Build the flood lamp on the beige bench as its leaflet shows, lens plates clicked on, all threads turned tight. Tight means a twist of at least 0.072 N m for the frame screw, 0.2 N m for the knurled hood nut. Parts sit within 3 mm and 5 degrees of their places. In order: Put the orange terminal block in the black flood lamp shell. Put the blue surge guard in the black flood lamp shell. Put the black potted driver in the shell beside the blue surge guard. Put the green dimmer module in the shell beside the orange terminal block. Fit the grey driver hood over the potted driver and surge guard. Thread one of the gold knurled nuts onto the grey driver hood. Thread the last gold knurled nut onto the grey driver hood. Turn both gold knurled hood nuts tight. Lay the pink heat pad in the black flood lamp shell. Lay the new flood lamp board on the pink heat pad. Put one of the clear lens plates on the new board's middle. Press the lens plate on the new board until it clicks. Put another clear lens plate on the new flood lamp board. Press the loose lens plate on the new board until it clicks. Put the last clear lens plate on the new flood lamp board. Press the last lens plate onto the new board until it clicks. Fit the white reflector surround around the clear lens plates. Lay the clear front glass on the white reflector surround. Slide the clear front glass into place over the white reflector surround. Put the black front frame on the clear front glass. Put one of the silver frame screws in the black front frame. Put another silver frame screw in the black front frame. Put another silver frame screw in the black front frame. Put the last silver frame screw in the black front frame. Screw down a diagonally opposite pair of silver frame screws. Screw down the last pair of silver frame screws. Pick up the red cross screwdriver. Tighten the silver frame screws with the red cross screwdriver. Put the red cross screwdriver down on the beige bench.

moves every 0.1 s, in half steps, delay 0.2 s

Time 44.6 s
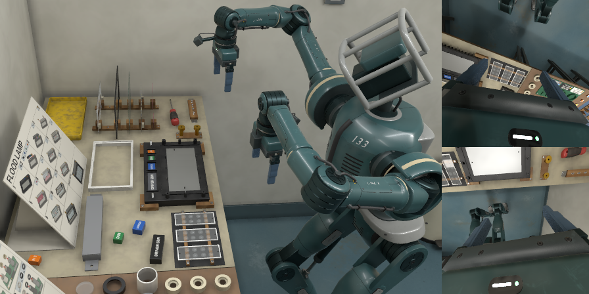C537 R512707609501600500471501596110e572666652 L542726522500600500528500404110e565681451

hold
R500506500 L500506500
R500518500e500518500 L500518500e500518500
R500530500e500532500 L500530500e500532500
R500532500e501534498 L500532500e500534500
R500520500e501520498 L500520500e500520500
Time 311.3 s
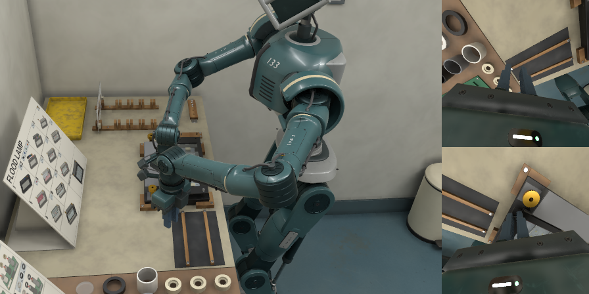C537 R474774546501600499425502566008e485705620 L479756494500600500558500581020e538679451

hold
hold
hold
R500500500500500500514
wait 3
R500494500
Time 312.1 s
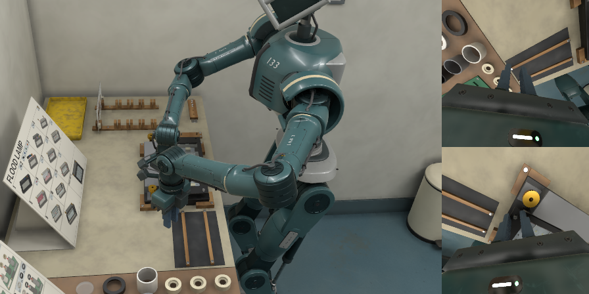C537 R474774546501600499425502566022e485705620 L479756494500600500558500581020e538679451

R500476500
R500460515500502500500
R503460546500506500500
R506470580500512500500
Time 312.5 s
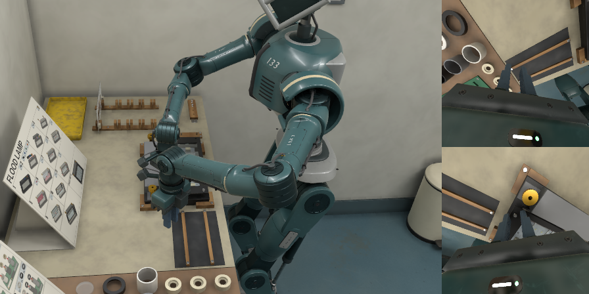C537 R474769547501600499425502567022e484704622 L479756494500600500558500581020e538679451

R509480600500514500500
R512488606500514500500e497490607
R511492608500516500500
R511492610502516499500
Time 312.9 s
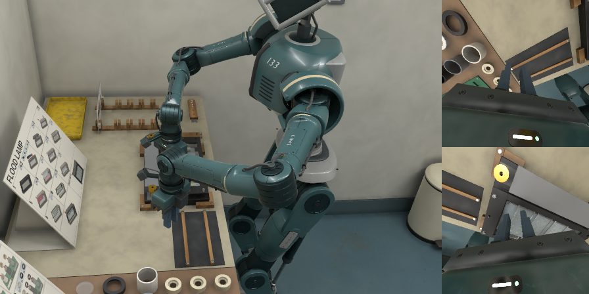C537 R475764566501600498432502573022e482702642 L479756494500600500558500581020e538679451

R511492608502516499500
R511494608502516499500
R511496608500514500500
R513500611500514500500
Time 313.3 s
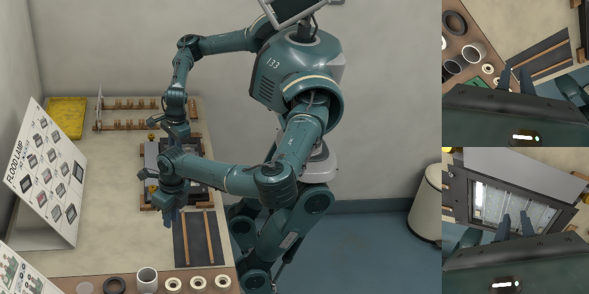C537 R477763588501600499441501580022e486700664 L479756494500600500558500581020e538679451

R513504609501516498500e552478594
R511504608502516499500
R509506608502516501500
R511508610502514501500
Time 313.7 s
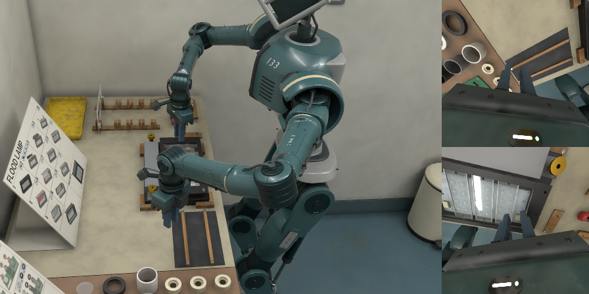C537 R480763611501600499450501586022e497696684 L479756494500600500558500581020e538679451

R511510610500514500500
R511510610500516500500
R511512608502516501500
R511514608502516501500
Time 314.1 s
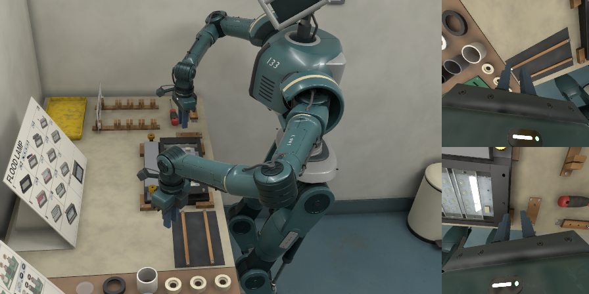C537 R482765634500600499460501591022e513691700 L479756494500600500558500581020e538679451

R511518608502516501500
R511520608500516500500
R511522608501514498500
R511520608500514500500
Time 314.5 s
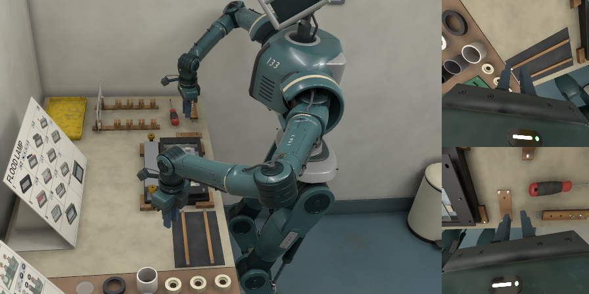C537 R484768656500600499470501595022e529684709 L479756494500600500558500581020e538679451

R512520606502514501500
R512520604502516501500
R511520600500514500500
R509518591500512500500
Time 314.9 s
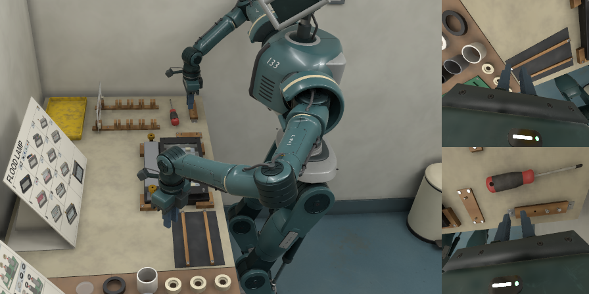C537 R486773678500600500481500598022e540678713 L479756494500600500558500581020e538679451

R507514570502510501500
R504508542
R501504519500504500500
R500500506500502500500
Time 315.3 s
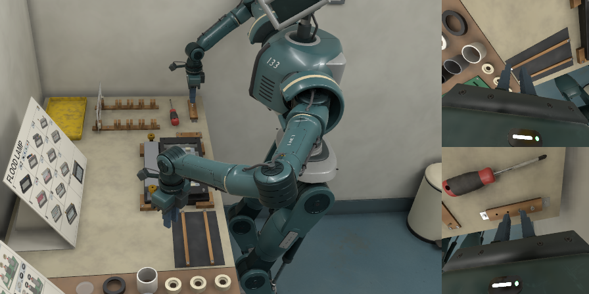C537 R487776693500600500487500599022e544676713 L479756494500600500558500581020e538679451

hold
R500500500
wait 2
R500516500
R502530501
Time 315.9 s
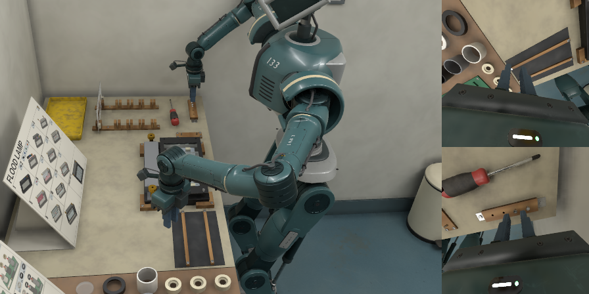C537 R487776694500600500488500599022e544675713 L479756494500600500558500581020e538679451

R502536501
R500530500
R500518500
hold
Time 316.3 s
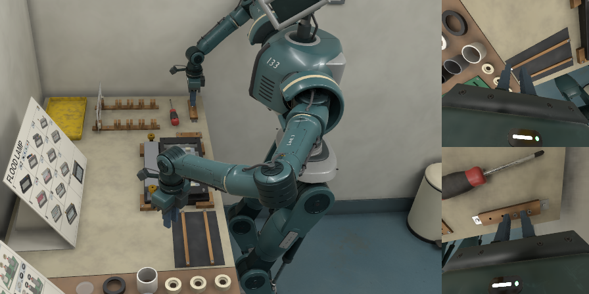C537 R488782694500600500488500599022e542678713 L479756494500600500558500581020e538679451

hold
R500500500500500500478
hold
hold
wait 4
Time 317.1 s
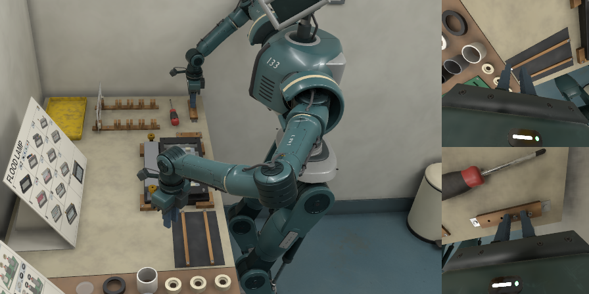C537 R488783694500600500488500599017e541678713 L479756494500600500558500581020e538679451

hold
hold
hold
R500480500
R501460498
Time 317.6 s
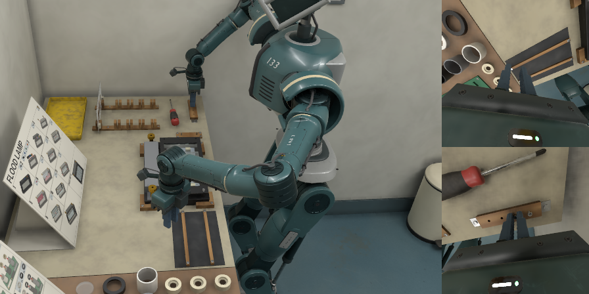C537 R488783694500600500488500599008e541678713 L479756494500600500558500581020e538679451

R501446498
R498446491500504500500
R489454464500514500500
R478466434500526500500
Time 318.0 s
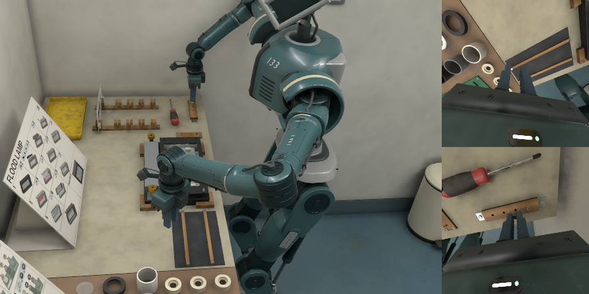C537 R488774693500600500489500599008e545674714 L479756494500600500558500581020e538679451

R471478412500534500500
R468484401498538499500
R467488394498540499500
R467490394498542499500e427532479
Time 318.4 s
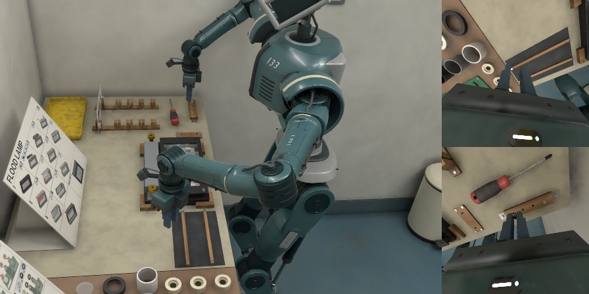C537 R482768676500600500511500599008e539678713 L479756494500600500558500581020e538679451

R466490392500542500500
R465488394499542502500
R469492395498542499500
R467492394498542499500
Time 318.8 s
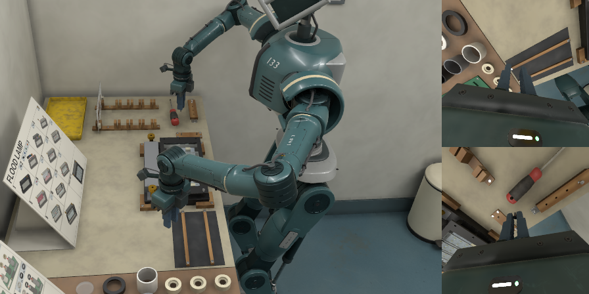C537 R476766654500600500540500592008e524685707 L479756494500600500558500581020e538679451

R467492394498542499500
R467490394499542502500e421530436
R468494399499540502500e426524433
R472500410500536500500e436522434
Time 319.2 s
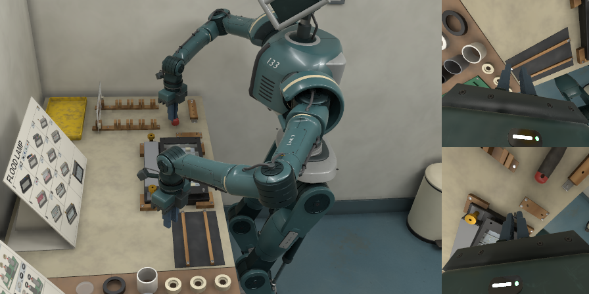C537 R469764632500600500565500576008e507693696 L479756494500600500558500581020e538679451

R481516439498524499500
R491526471498512501500
R498522493
R500510500
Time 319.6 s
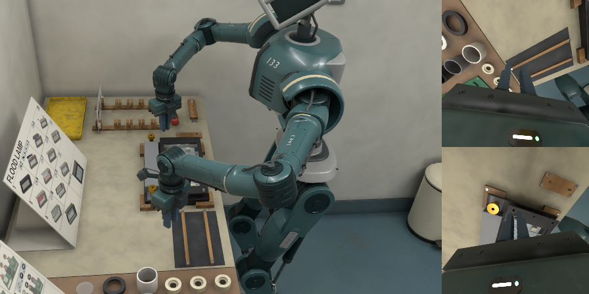C537 R465766619500600500578500563008e498697686 L479756494500600500558500581020e538679451

hold
hold
hold
R500506500501500498500
R499510498
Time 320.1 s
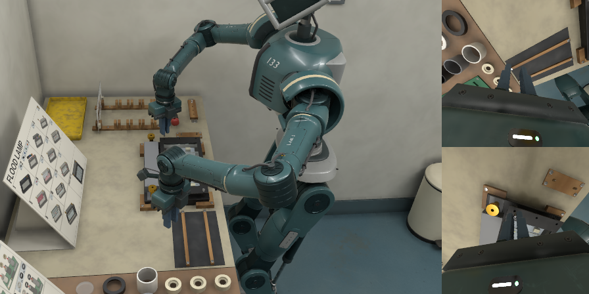C537 R465768619500600499578501562008e499697686 L479756494500600500558500581020e538679451

R499510498
hold
hold
hold
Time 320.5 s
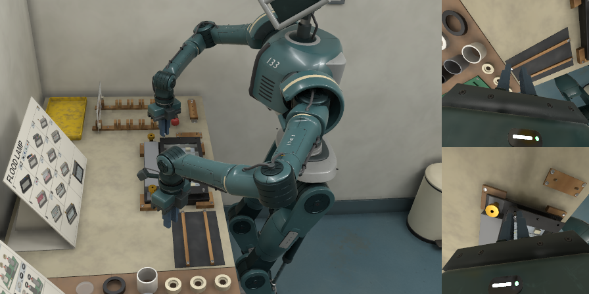C537 R465769619500600500578500562008e498698685 L479756494500600500558500581020e538679451

R500502500
R500504500
R500508500
R500510500
R502510501
R500510500
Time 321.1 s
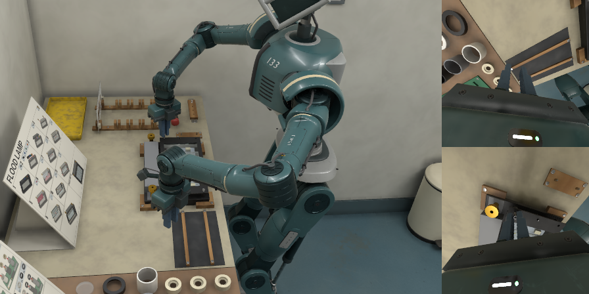C537 R465770619500600500578500562008e498699684 L479756494500600500558500581020e538679451

R500510500
R500512500
R500510500
R500510500
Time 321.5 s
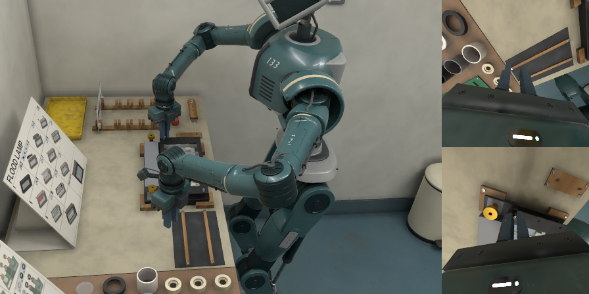C537 R465772619500600500578500562008e498700684 L479756494500600500558500581020e538679451

R501508502
R500500500
R501500502
hold
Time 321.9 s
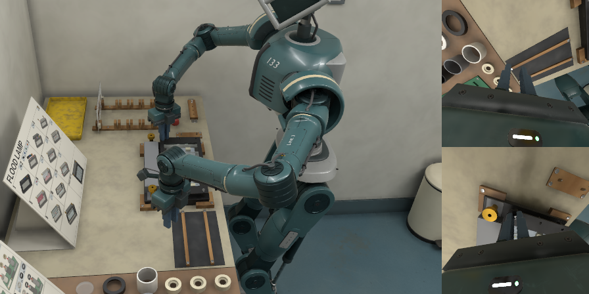C537 R465774618500600499578500562008e498700684 L479756494500600500558500581020e538679451

hold
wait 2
R501500502502500501514
hold
hold
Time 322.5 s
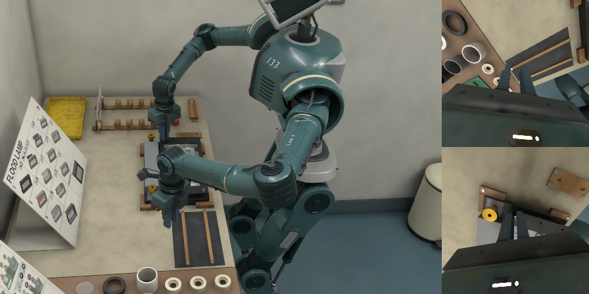C537 R465774619500600500578500562014e498700684 L479756494500600500558500581020e538679451

hold
hold
R500484500 L498502514500504500500
R501464502 L497508534500510500500
R509462529500490500500 L494514563500516500500
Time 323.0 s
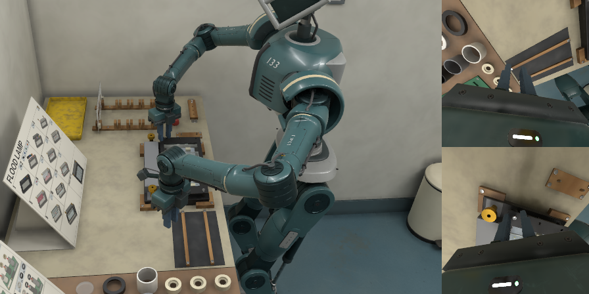C537 R465773619500600500578500562022e498700684 L479756494500600500558500581020e537679451

R518478567500478500500 L490518586500522500500
R527496596500468500500 L488520602500528500500
R530506607501462498500 L489520607500530500500
R531512611502460499500 L488522609500530500500e422516562
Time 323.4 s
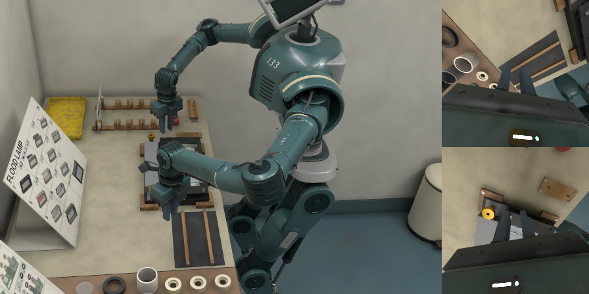C537 R467767627500600500571500570022e506695694 L478759508500600500569500573020e526682457

R531512611502460501500 L488522609500530500500e425514567
R531512611500462500500 L489522607500528500500
R532512609501462498500 L490520601500528500500
R530512609502462499500 L491516582500522500500
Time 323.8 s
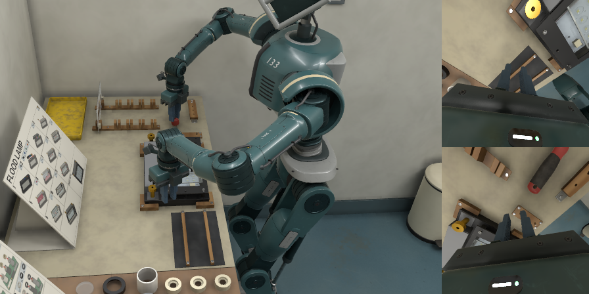C537 R474769650500600500549500587022e522688706 L475763531500600500583500556020e511686471

R529512611502460501500 L493512560499516502500
R531512611502460501500 L497508534499510502500
R532512609502460501500 L500504515
R531512605501462498500 L499500502
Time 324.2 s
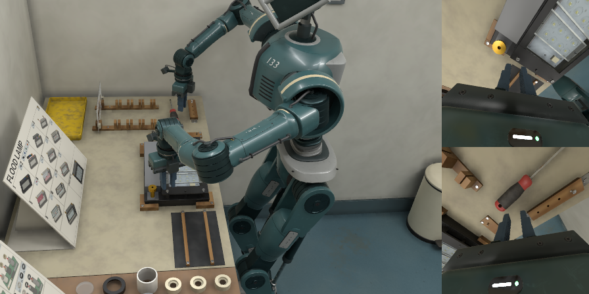C537 R480772673500600500523500597022e536680712 L474766546500600499590501544020e503689481

R529510605501464498500
R523508587502470501500
R517506562502476501500
R510504534500486500500
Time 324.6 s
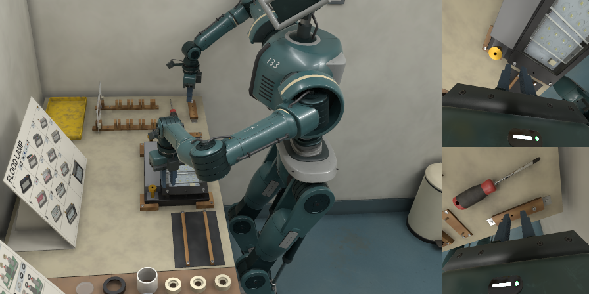C537 R485774695500600500497500600022e545675713 L474767547500600499590501543020e503689481

R505502514
hold
R500500500
hold
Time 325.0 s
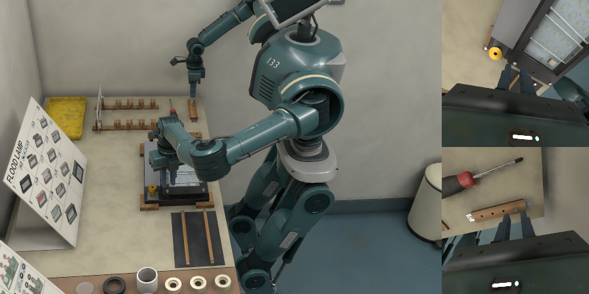C537 R487775701500600500489500599022e546674714 L474767547500600499590501543020e503689481

hold
hold
hold
L498502499
R498500499
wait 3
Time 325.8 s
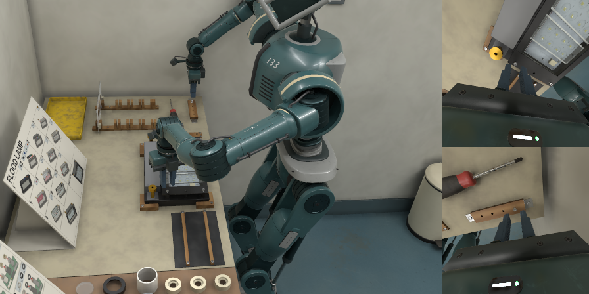C537 R487775701500600500489500599022e546674714 L473767547500600499590501543020e503689481

R498518499
R496534499
R497540497
R498532499
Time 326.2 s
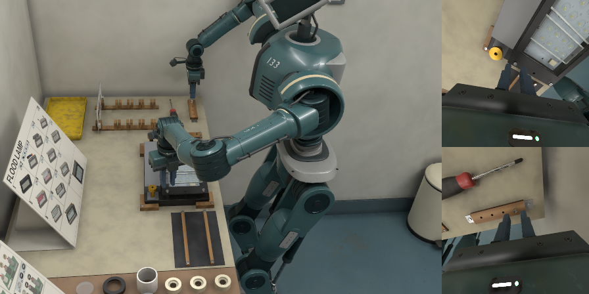C537 R487780701500600500489500599022e544676713 L473767547500600499590501543020e503689482

R500518500
R502508501
R500502500
hold
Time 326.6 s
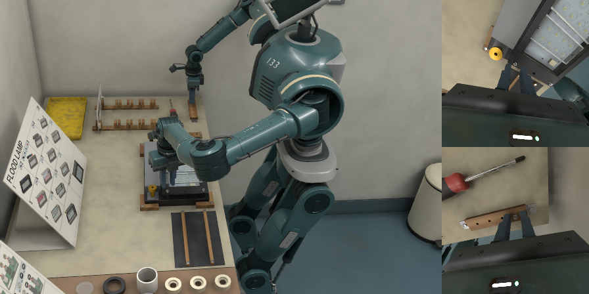C537 R487783701500600500489500599022e542678713 L473767547500600499590501543020e503689482

R500500500500500500478
hold
hold
hold
hold
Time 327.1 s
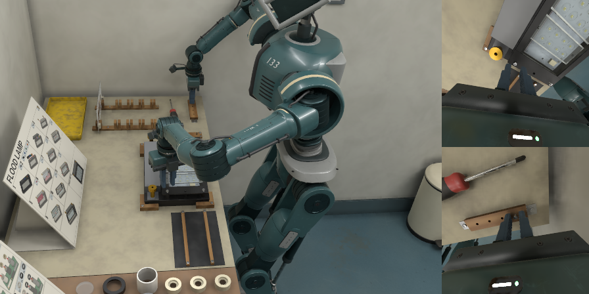C537 R487783701500600500489500599009e542678713 L473767547500600499590501543020e503689482

hold
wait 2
R500478500
R500458500
R499444496500496500500
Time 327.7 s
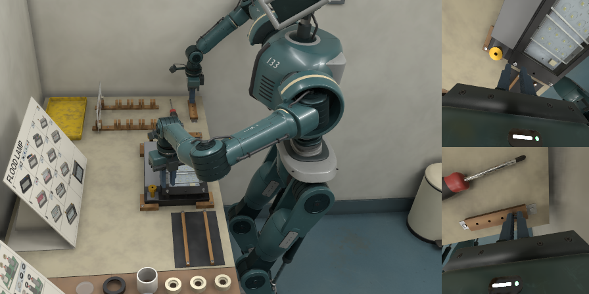C537 R487782701500600500489500599008e542677713 L473767547500600499590501543020e503689482

R501444488500490500500
R502454461501472498500
R507470434501450498500
R507480409501430498500
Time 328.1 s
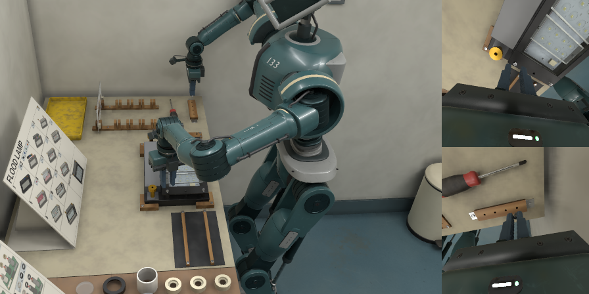C537 R487771698500600501480499598008e547673714 L473767547500600499590501543020e503689482

R509484395501418498500
R509486387500412500500
R509490385498412499500
R509490385499412498500
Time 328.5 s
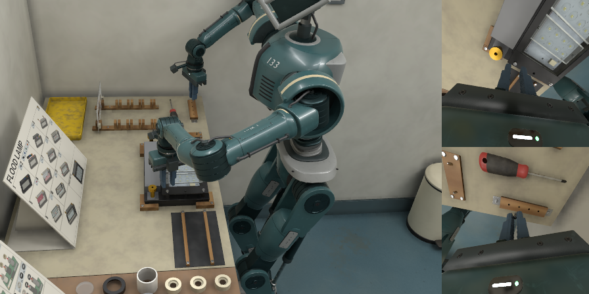C537 R489767677500600501431499572008e544675713 L473767547500600499590501543020e503689482

R509492385501412498500e436536485
R509492385500414500500
R507490384500412500500
R511492385501412498500
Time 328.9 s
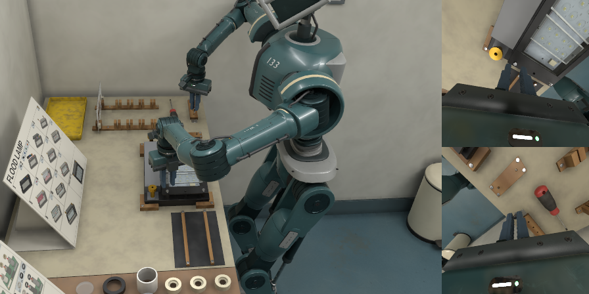C537 R491765653500600500401500517008e532682710 L473767547500600499590501543020e503689482

R509492387500414500500
R509496395500422500500
R508502411500432500500
R507516442498456499500
